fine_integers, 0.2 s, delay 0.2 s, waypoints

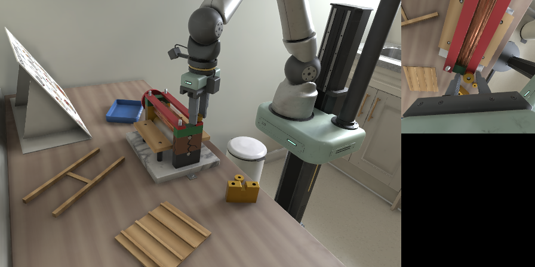R 490 73 167, 0 0 -100, -88 -47 0, 36. Base. Camera 851 637 506, -48 -72 -50, -86 51 8
49015,7283,16741,26896,-16230,-28,3599,0,0,0

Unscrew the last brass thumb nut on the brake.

49007,7259,16687,17293,-26247,-23,3599,-2,56,0
